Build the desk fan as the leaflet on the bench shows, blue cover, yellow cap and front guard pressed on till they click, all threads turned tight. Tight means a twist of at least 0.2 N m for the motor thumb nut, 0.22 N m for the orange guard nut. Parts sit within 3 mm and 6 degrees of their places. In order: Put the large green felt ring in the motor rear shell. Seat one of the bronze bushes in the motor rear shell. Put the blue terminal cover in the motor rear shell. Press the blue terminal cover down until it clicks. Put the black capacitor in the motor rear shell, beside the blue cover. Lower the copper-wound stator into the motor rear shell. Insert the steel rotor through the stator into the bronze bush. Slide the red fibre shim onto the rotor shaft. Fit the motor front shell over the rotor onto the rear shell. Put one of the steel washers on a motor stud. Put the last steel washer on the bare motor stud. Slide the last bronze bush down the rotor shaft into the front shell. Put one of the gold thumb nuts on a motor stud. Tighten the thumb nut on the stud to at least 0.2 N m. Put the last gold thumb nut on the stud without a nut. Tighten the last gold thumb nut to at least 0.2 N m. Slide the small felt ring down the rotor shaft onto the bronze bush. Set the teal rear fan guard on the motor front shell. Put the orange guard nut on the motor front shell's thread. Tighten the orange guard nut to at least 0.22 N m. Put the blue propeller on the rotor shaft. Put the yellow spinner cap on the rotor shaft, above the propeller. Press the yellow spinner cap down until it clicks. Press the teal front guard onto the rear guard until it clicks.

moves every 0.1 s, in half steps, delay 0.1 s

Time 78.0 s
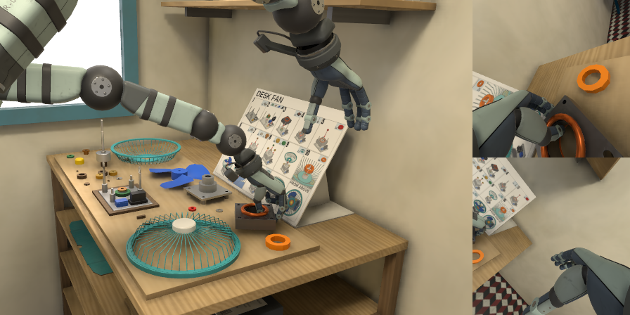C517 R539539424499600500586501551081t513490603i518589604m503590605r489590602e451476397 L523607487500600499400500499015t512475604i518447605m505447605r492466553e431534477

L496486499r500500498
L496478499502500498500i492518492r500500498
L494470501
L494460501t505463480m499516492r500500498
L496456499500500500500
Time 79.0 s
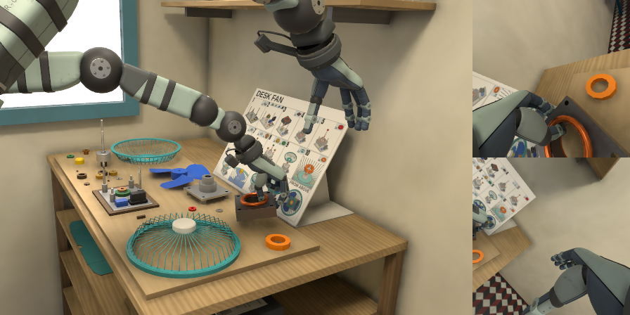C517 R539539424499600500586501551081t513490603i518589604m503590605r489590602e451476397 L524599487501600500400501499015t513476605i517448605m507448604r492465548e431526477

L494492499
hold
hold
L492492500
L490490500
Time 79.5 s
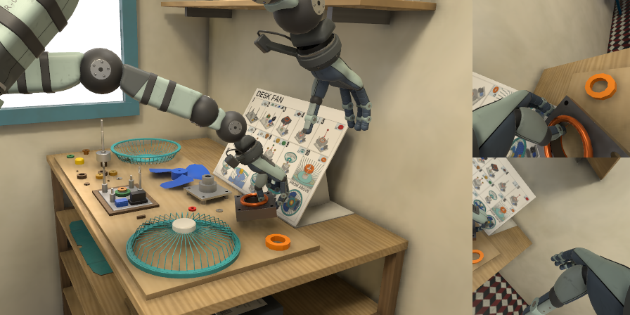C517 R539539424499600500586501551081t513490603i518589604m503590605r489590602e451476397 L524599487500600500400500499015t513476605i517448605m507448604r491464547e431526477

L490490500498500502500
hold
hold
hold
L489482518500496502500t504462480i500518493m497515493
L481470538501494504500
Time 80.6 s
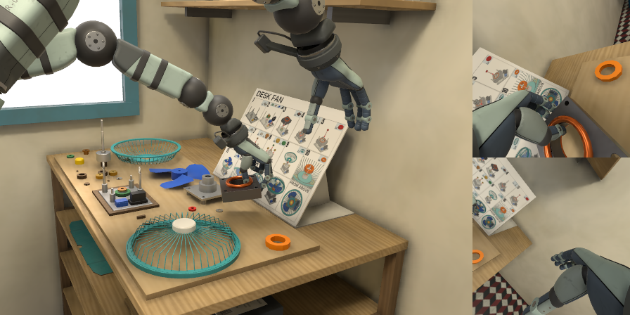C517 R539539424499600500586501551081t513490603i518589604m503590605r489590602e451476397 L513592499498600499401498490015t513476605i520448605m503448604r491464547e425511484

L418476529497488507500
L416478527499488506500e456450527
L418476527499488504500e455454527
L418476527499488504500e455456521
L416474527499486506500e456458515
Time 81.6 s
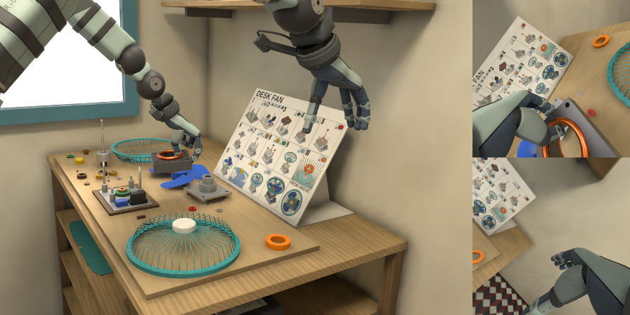C517 R539539424499600500586501551081t513490603i518589604m503590605r489590602e451476397 L470582514493600495406491468015t510476604i518448605m506447604r491464547e399483495

L418476527497488507500e449476510
L418478527499488506500e449478508
L420482526499488504500t506462480i499517494m498516493e451482508
L420492526499488504500e455488511
L425506523497488507500e466498515
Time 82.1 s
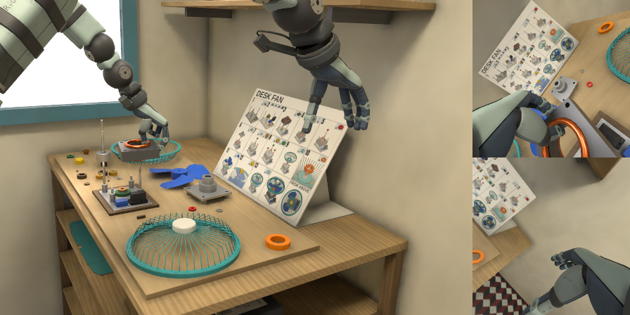C517 R539538424499600500586501551081t513490603i518589604m503590605r489590602e451477397 L448578522490599493410488458015t510476604i519448605m505447605r491464547e384476498

L452524516499490504500e491510516
L477534507499494504500e512520518
L494522499e516516511
Le511508504
hold
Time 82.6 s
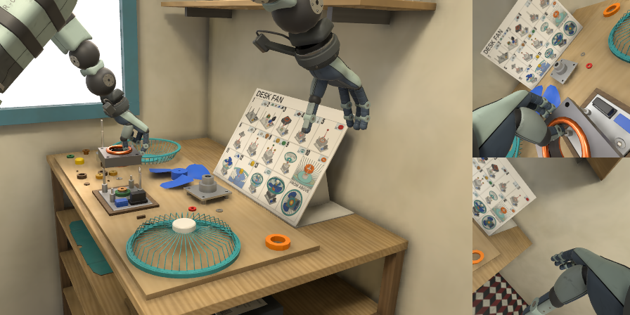C517 R539539425499600500586501551081t513490603i518589604m503590605r489590602e452477397 L437585526488599491414485452016t511476604i519448606m503447605r491464547e380477502

L497492496
hold
hold
L502496498
L505496495
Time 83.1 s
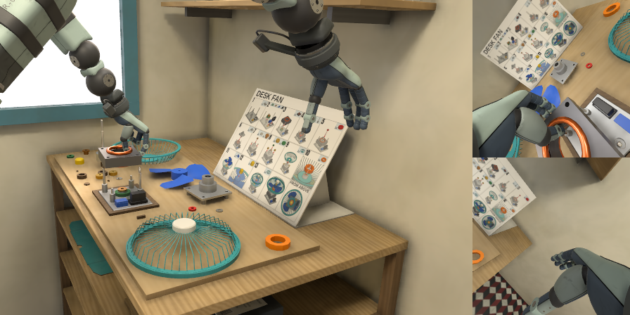C517 R539538424499600500586501551081t513490603i518589604m503590605r489590602e452476397 L437585526488599491414485452015t511476604i519448606m503447605r491464547e380477502

hold
hold
hold
hold
L500494498498494498500
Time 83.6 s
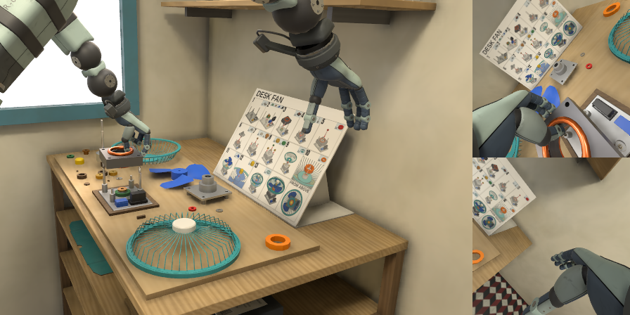C517 R539538424499600500586501551081t513490603i518589604m503590605r489590602e452476397 L438585526488599491414485452015t511476604i519448606m503447605r491464547e381478502

L499494496496490499500
L497494496496490499500
L497492496498494500500
L499492496498496500500
hold
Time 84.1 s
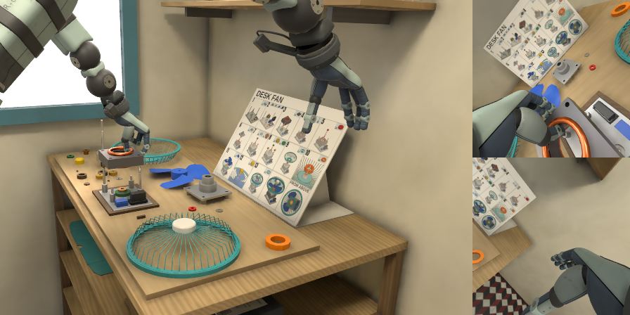C517 R539538424499600500586501551081t513490603i518589604m503590605r489590602e452476397 L438585526491599488417486446015t511476604i519448606m503447605r491464547e380478503

hold
hold
L498496498t507462479i498518492
hold
L497498496
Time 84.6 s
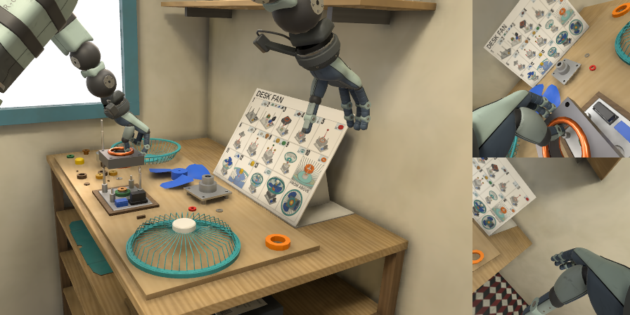C517 R539539424499600500586501551081t513490603i518589604m503590605r489590602e452476397 L438585526491599488417486446015t511476604i521449605m503447605r491464547e380478503

L499502496
L499504496
L500502498
L498500498
L498500498
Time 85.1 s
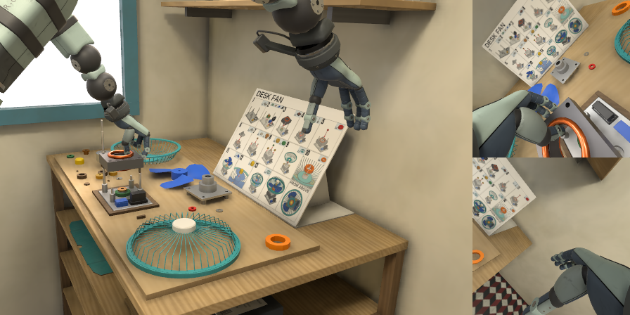C517 R539539424499600500586501551081t513490603i518589604m503590605r489590602e452477397 L438587526491599488417486446015t511476604i523449605m503447605r491464547e381479503

hold
L499496496
hold
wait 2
Lt507462479i494518492
L499492494
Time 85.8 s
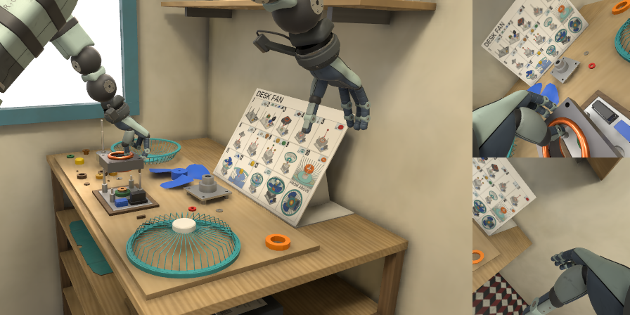C517 R539538424499600500586501551081t513490603i518589604m503590605r489590602e452476397 L438588526491599488417486446015t511476604i523449605m503447605r491464547e382479504

hold
hold
hold
L499506496500502502500
L499518496
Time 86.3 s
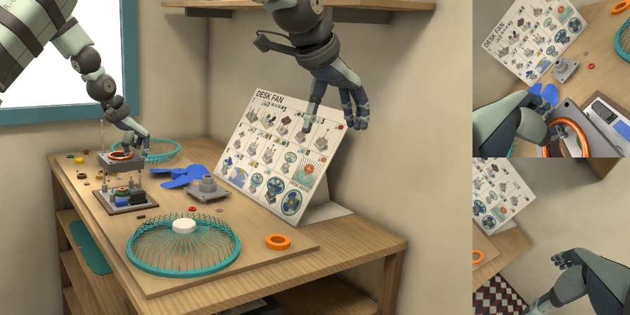C517 R539538424499600500586501551081t513490603i518589604m503590605r489590602e452476397 L438588525491599488417486446015t511476604i518448605m502447605r491464547e382479504

L499524496
L500524498
L500522498
L500522498
L497522496
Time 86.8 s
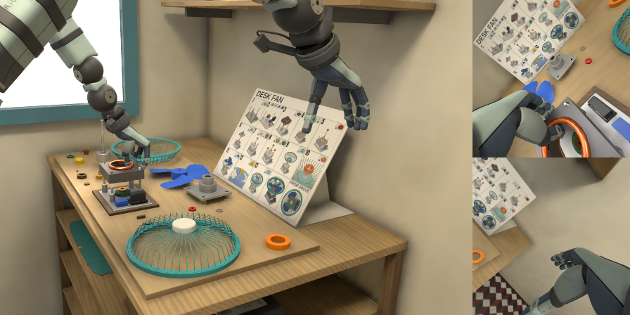C517 R539539425499600500586501551081t513490603i518589604m503590605r489590602e452477397 L438595525490599488416486447015t511476604i517448605m502447605r491464547e385484506

L497522496
L499518496
L499512496
L499504496
L500498498
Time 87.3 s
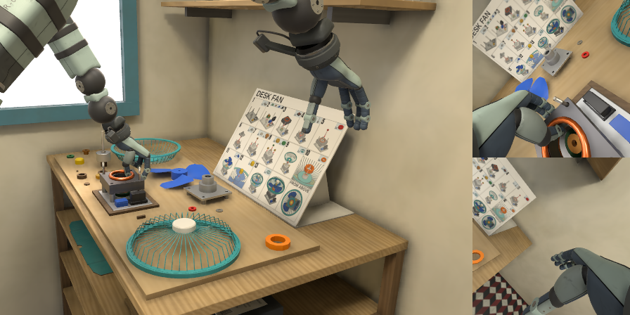C517 R539539425499600500586501551081t513490603i518589604m503590605r489590602e451476397 L438602525490599488416486447015t510476604i517448605m502447605r491464547e388488509

hold
L497500496500500500500t505470486i500514495m502513494
Lt501489497i500505499m501504499
L497500496t500501500i499500500m499500500
L497500496500500502500i499499500m499499500
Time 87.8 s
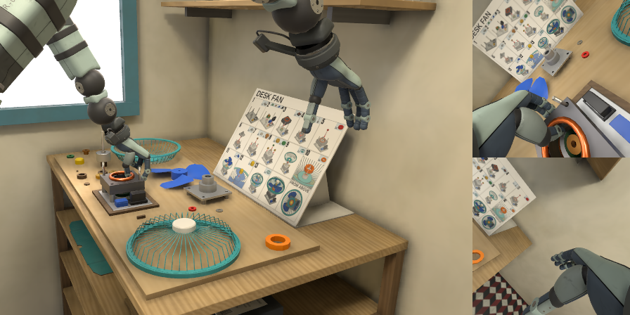C517 R539538424499600500586501551081t513490603i518589604m503590605r489590602e452476397 L438602525492599488416487447016t510476604i519448605m503447605r491464547e388489509

hold
Lt501500500i500499500m500499500
L498500498t500502500i499497500m500497500
Lt501507499i500493499m500493500r500501502
Lt501507500i501490499m502490500r500502505
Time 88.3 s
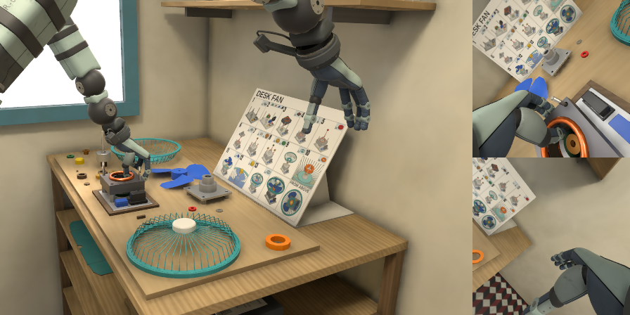C517 R539539424499600500586501551081t513490603i518589604m503590605r489590602e452477397 L438602525491599489416486447021t510479605i517445606m502444605r491464547e389489509

Lt502505500i502494500m502494500r500502505
Lt501501500i502498500m502498500r500501505
Lt501500500m502501500r500500504
Li501501500
hold
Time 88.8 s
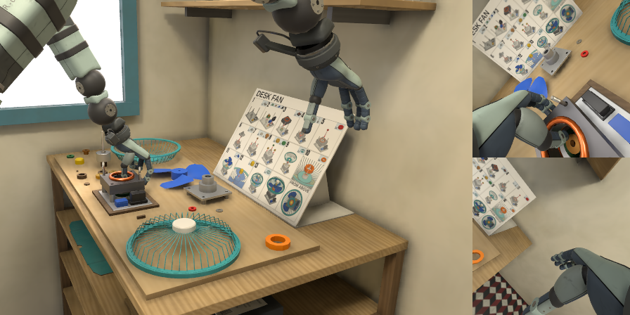C517 R539538424499600500586501551081t513490603i518589604m503590605r489590602e452477397 L438602525491599489416486447035t512485604i519437605m505436605r492466554e389489509

hold
Lt500499500
hold
L498498500
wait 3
L500474498
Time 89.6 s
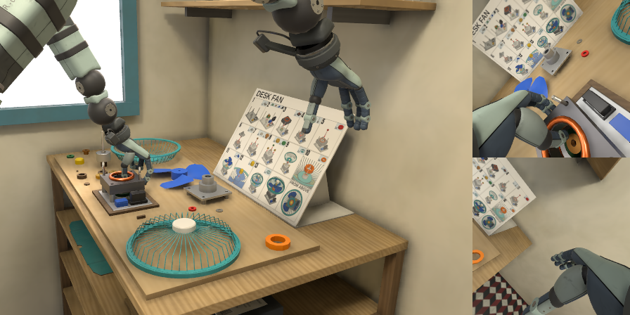C517 R539538424499600500586501551081t513490603i518589604m503590605r489590602e452477397 L438602525491599489416486447034t512484604i520438605m505437605r492466555e389489509

L496448501500500498500
L483430518495494493500
L467426539489488486500t500499500i500501500m500502500
L451434563485486478500
L438446580483484475500t501490499i500504500m500504499
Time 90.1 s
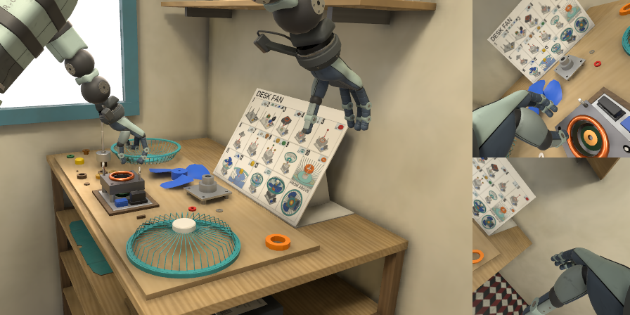C517 R539539424499600500586501551081t513490603i518589604m503590605r489590602e452476397 L434587531499599483418489443033t512484604i520438605m505438605r492466555e377482508

L434452587481484475500t500499500i500501500m500501500
L436452586481484475500t501500500e413520513
L437452584483482475500t501488497i499507499m500507499r500500499e444514505
L437452582483482475500t500500501i500501500m500501500r500500501e466512505
L437452582483482475500t500495499i500503499m500503499r500501500e476518511
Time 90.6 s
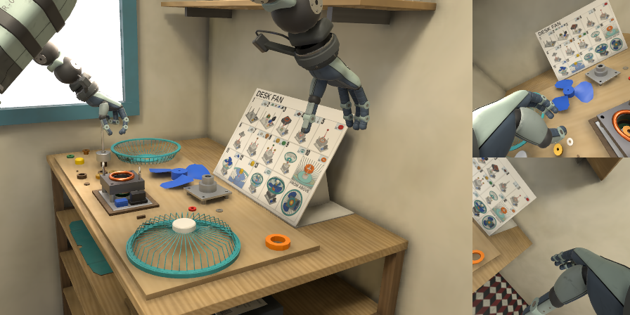C517 R539538424499600500586501551081t513490603i518589604m503590605r489590602e452477397 L418574554525592469427497432019t513475603i519443605m505443604r492466555e351485512

L435452584483482475500t499506501i500498501m500498501r500500501e475530519
L433452585483482475500e473542526
L435458584482484473500e469556529
L439480582482484473500e469582541
L442510575483482475500e466602544
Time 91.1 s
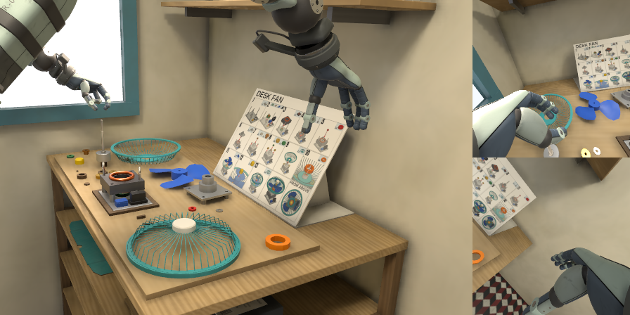C517 R539538424499600500586501551081t513490603i518589604m503590605r489590602e452477397 L402562576551577461438501422025t512480604i519441606m505442605r492466556e343493517

L457556549483482475500e469614539
L478588523483484475500
L491588506488486480500
L496564499493490487500
L499534496
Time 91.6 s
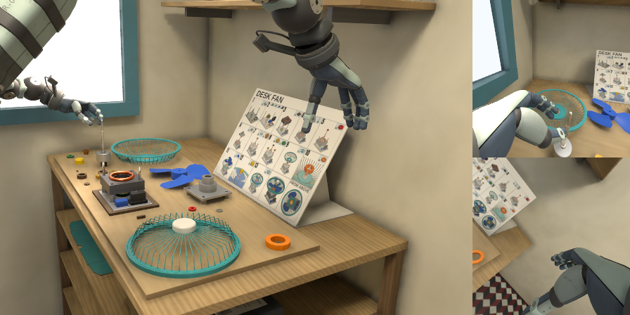C517 R539538425499600500586501551081t513490603i518589604m503590605r489590602e452477397 L394579586570559459449500414025t512480604i519441606m505442605r492466556e335520525

hold
hold
hold
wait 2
L499496494
hold
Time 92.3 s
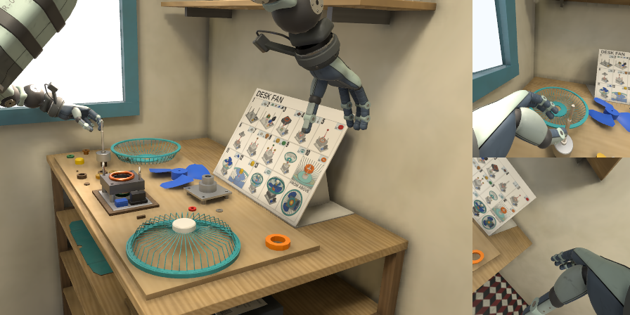C517 R539538424499600500586501551081t513490603i518589604m503590605r489590602e452477397 L395582586571558460450501413025t512480604i519441606m505442605r492466556e334525525

L499494494
hold
hold
hold
L508506490
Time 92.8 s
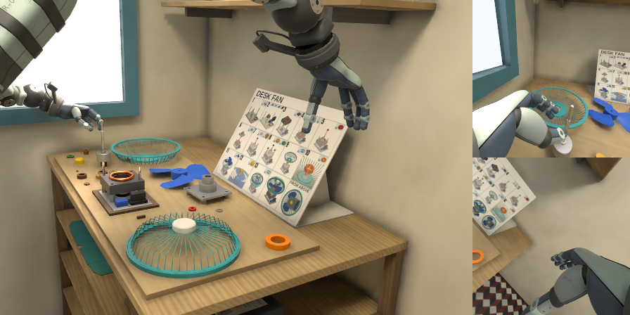C517 R539538424499600500586501551081t513490603i518589604m503590605r489590602e452477397 L395582586571558460450501413025t512480604i519441606m505442605r492466556e334524525

L517512484
L521514482
L519512484
L514510487
L510504490
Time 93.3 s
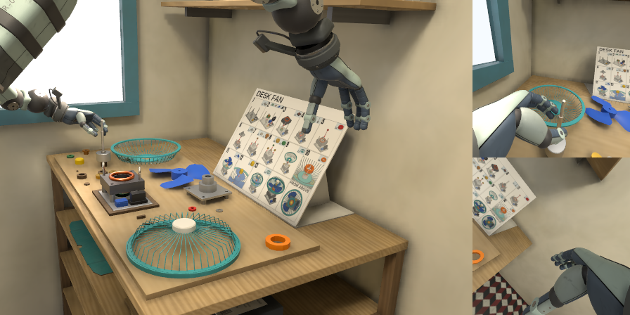C517 R539538424499600500586501551081t513490603i518589604m503590605r489590602e452477397 L399585583571558460450501413025t512480604i519441606m505442605r492466556e335523525

L505500493
L501498496
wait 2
Lt500498500i500503500m500502500
Lt500495500i500506500m500505500
Li500506500m500505500
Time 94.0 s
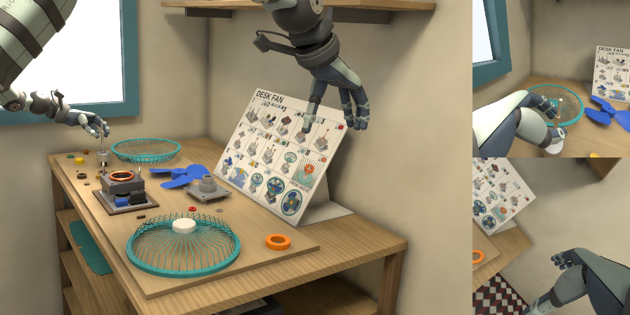C517 R539538424499600500586501551081t513490603i518589604m503590605r489590602e452477397 L400586583571558460450501413023t512479604i519443606m505443605r492466556e336523526

Lt500496500i500507500m500505500
Lt500497501i500507500m500505500
Lt500497500i500507499m500505499
Lt500495500i500507499m500506500
Lt500494500i500506500m500505500
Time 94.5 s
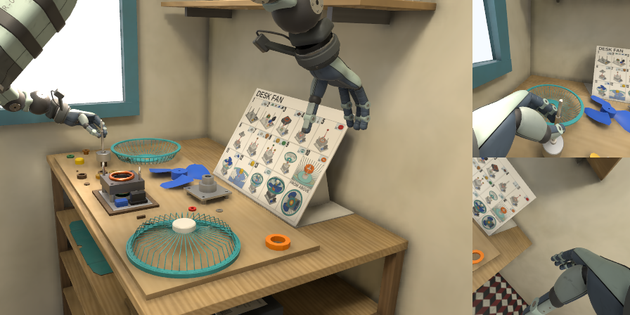C517 R539538424499600500586501551081t513490603i518589604m503590605r489590602e452477397 L400586583571558460450501413008t513473605i520454606m505451605r492466556e336523526

Lt500495500m500505500
Lt500498499i500502499m500501499
Lt501492497i499504498m499503498r500500499
Lt501486495i498506497m499505497r500500497
Lt502483494i498508497m499507497
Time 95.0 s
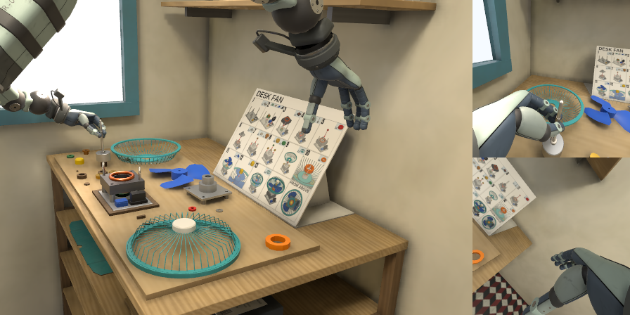C517 R539538424499600500586501551081t513490603i518589604m503590605r489590602e452477397 L400586583571558460450501413003t513470605i520456605m505454605r492466555e336523526

L499492496r500500498
L499486496r500500498
L499478496m500507496r500500498
L499470496r500500498
L499462496
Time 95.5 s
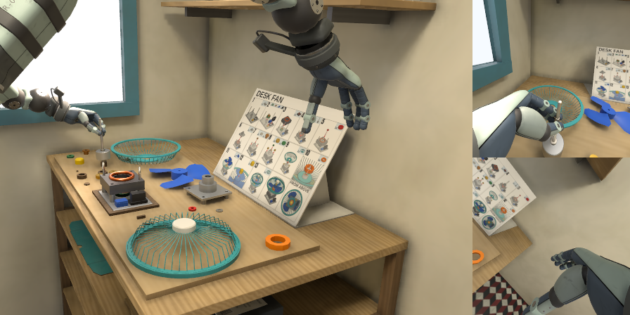C517 R539538425499600500586501551081t513490603i518589604m503590605r489590602e452477397 L400584583571558460450500413001t512470604i520458605m505455605r492466551e336522525

L499460496m500507497r500500498
L499472494
hold
Lr500499498
hold
